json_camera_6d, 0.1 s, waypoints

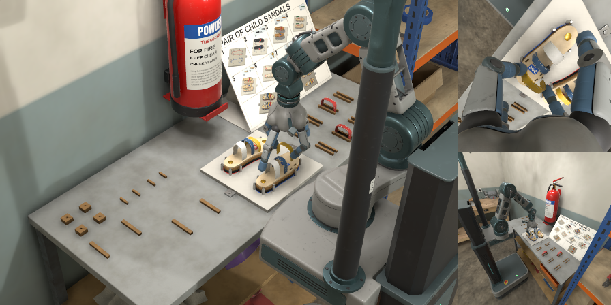R 154 -10 1855, 0 77 64, -75 -42 52, 44, tips 0 -30 156, 97 0 156, 0 32 157, -97 0 156. Base. Camera 1263, 0 -77 -63
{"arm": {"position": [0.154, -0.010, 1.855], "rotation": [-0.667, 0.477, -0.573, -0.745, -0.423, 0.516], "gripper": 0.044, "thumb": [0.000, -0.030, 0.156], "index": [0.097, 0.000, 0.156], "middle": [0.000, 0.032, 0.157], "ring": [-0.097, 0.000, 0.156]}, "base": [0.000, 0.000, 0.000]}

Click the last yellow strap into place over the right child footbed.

{"arm": {"position": [0.152, 0.006, 1.866], "rotation": [-0.672, 0.466, -0.575, -0.740, -0.434, 0.514], "gripper": 0.029, "thumb": [0.000, 0.000, 0.138], "index": [0.098, 0.000, 0.156], "middle": [0.000, -0.016, 0.124], "ring": [-0.097, 0.000, 0.156]}, "base": [0.000, 0.000, 0.000]}
